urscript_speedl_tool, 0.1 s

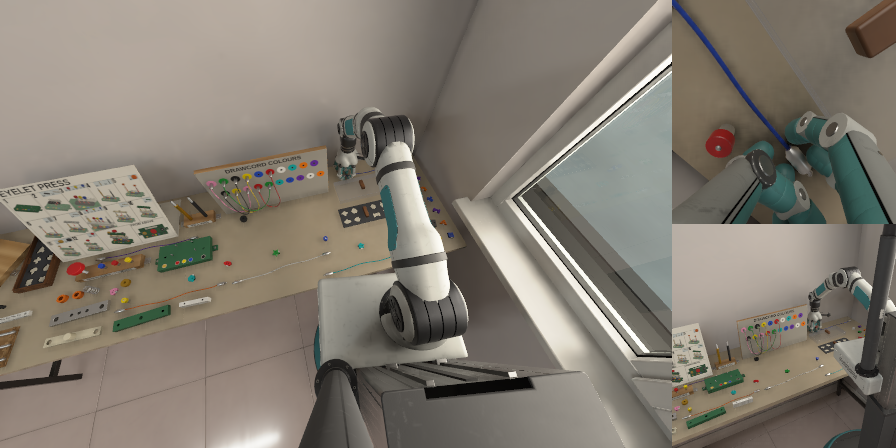R 51 820 723, 1 100 -3, -96 0 -29, 38, tips 0 28 100, 15 -5 147, 16 22 147, -16 22 146, -16 -5 147. Base. Camera 837, 0 88 48, 100 0 0

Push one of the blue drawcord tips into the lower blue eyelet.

speedl(in_tool([0.000, 0.000, 0.000, 0.00, 0.00, 0.00]), a=5)
rq_move(198)
set_thumb([0.000, 0.000, 0.000])
set_index([0.000, 0.000, 0.000])
set_middle([-0.030, -0.044, 0.000])
set_ring([0.030, -0.038, 0.011])
set_little([0.000, 0.000, 0.000])
set_base([0.000, 0.000, 0.00])
